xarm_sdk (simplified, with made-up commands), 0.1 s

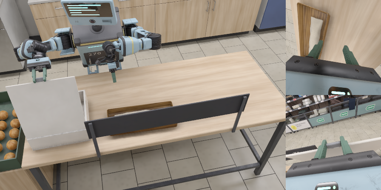R 703 -326 476, 96 0 -27, 0 -100 0, 40. L 499 55 227, 26 1 -97, -97 -2 -26, 62. Base. Camera 1814 22 1386, -69 11 -71, 20 98 -3
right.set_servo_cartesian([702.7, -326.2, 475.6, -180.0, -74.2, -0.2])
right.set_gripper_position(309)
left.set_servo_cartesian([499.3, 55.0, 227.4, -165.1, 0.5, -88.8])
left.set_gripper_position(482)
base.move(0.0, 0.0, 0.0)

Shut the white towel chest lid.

right.set_servo_cartesian([674.6, -326.2, 472.2, -178.7, -71.2, -1.4])
right.set_gripper_position(262)
left.set_servo_cartesian([498.0, 55.0, 228.0, -165.0, 0.5, -88.8])
base.move(0.0, -0.3, 0.0)
